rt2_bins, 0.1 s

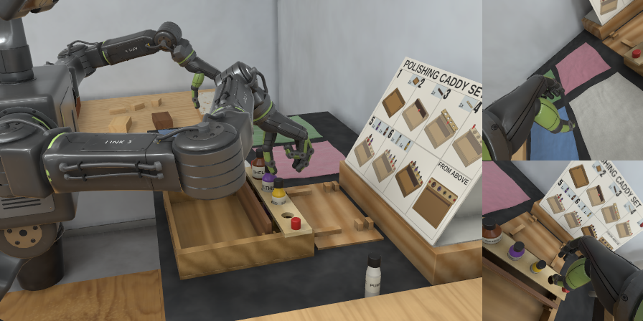R 524 -57 168, 0 0 -100, 99 13 0, 38, tips 15 20 124, 23 74 125, 6 73 125, -10 41 66, -22 39 60. L 440 407 189, -1 0 -100, -100 0 1, 65, tips 15 -7 124, 21 -87 125, 4 -87 125, -13 -87 122, -28 -90 109. Base. Camera 244 -988 591, 18 91 -39, 98 -21 -5

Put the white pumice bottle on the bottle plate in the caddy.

0 130 118 128 128 128 127 153 128 128 128 128 128 128 128 128 128 128 128 128 128 128 128 128 128 128 128 128 128 82 128 128 128 128 128 128 128 128 128 128 128 128 128 128 128 128 128 128
